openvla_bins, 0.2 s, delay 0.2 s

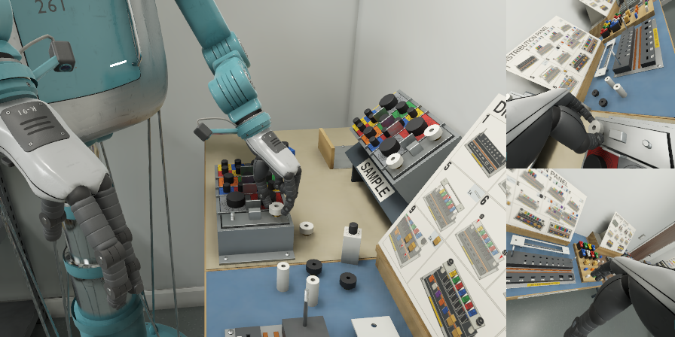R -145 75 379, 1 89 46, 77 29 -57, 96, tips 15 -12 123, 21 106 124, 4 106 125. L 44 67 789, 2 88 47, -80 -26 53, 11, tips 15 -28 124, 15 -63 125, 7 -45 62. Base. Camera 512, -1 -89 -46

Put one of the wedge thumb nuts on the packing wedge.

128 128 128 128 128 128 255 128 128 128 128 128 128 128 128 128 127 128 129 130 194 162 0 128 128 128 128 128 128 128 128 128 128 128 128
